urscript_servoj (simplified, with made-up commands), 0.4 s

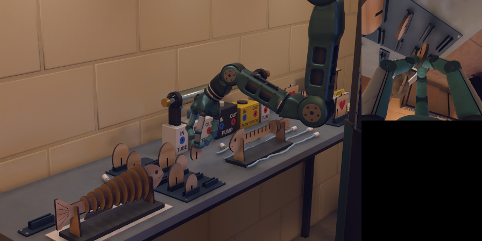R joints 40 -5 119 5 -70 -158, 383 -176 123, 28 19 -94, -58 81 -1, 1, tips 0 -13 153, 6 3 149, -5 3 150. Torso joints 833. Base. Camera 781 1484 711, -20 -94 -29, -98 20 0
servoj([0.6924, -0.0936, 2.0852, 0.0944, -1.2239, -2.7562])
rq_move(254)
set_thumb([0.000, -0.013, 0.153])
set_index([0.006, 0.003, 0.149])
set_middle([-0.005, 0.003, 0.150])
set_torso([0.833])
set_base([0.000, 0.000, 0.0000])

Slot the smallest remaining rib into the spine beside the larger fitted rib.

servoj([0.8503, -0.1136, 2.2544, 0.0369, -1.3773, -2.6720])
rq_move(192)
set_thumb([0.000, 0.022, 0.128])
set_index([-0.022, -0.017, 0.121])
set_middle([0.024, -0.018, 0.121])
set_base([0.000, 0.000, -0.0002])
